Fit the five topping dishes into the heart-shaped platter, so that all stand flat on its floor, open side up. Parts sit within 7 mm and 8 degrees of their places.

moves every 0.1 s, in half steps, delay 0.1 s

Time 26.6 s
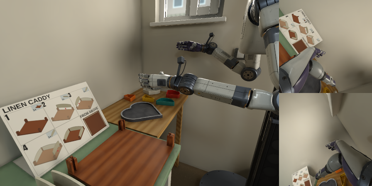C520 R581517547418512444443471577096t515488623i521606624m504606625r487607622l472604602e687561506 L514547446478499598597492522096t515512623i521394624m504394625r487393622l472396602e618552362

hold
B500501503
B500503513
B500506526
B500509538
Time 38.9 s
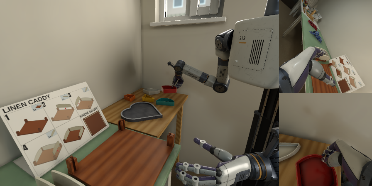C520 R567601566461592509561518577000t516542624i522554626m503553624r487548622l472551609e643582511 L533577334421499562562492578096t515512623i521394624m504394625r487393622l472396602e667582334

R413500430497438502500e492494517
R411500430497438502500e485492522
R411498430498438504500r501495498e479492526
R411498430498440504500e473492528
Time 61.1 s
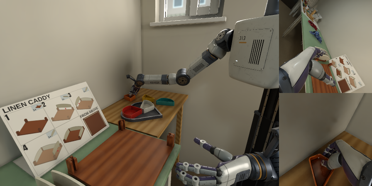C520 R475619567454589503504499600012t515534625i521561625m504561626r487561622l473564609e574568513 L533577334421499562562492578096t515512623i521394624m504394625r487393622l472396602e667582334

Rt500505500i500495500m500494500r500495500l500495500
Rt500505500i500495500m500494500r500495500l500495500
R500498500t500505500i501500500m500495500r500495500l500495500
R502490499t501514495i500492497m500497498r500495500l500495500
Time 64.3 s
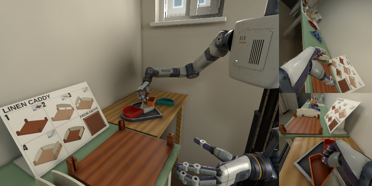C520 R508603492524589461420495440000t516541624i520555626m504552625r488548621l472550609e595562535 L533577334421499562562492578096t515512623i521394624m504394625r487393622l472396602e667582334

R527498432499444498500
R520500444500454500500
R514502460500466500500
R510506479500482500500
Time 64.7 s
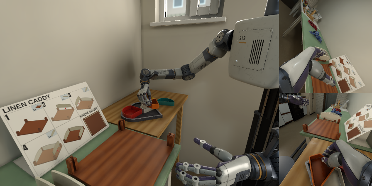C520 R514604479538588472448495415000t516541624i520555626m504552625r488548621l472550609e586563529 L533577334421499562562492578096t515512623i521394624m504394625r487393622l472396602e667582334

R504506492
hold
hold
Rt502535480i500477489r501497499
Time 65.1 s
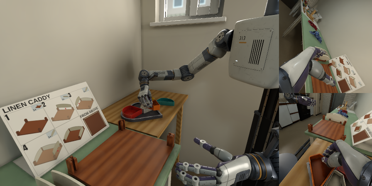C520 R515605476540588475455495411000t516541624i520555626m504552625r488548621l472550609e584564527 L533577334421499562562492578096t515512623i521394624m504394625r487393622l472396602e667582334

hold
hold
R500502500501498497500
R500506500501494497500
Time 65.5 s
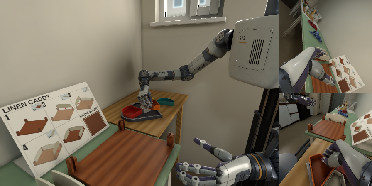C520 R515605476540588475455495411000t516541624i519555626m504552625r488548621l472550609e584564527 L533577334421499562562492578096t515512623i521394624m504394625r487393622l472396602e667582334

R500510500499490498500
R498510501499490498500
R498512501499492498500
R498510501
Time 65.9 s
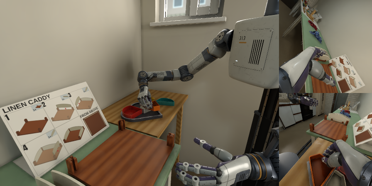C520 R515607476542588477460495409000t516541624i519555626m504552625r488548621l472550609e581564525 L533577334421499562562492578096t515512623i521394624m504394625r487393622l472396602e667582334

R502512499
R500512500
R500514500
R500512500
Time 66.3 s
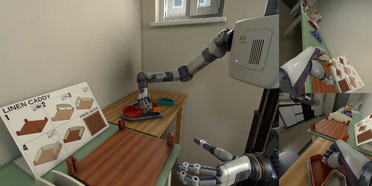C520 R515609477543587477462495408000t516541624i519555626m504552625r488548621l472550609e580564524 L533577334421499562562492578096t515512623i521394624m504394625r487393622l472396602e667582334

R500512500
R500512500
R500512500
R500510500
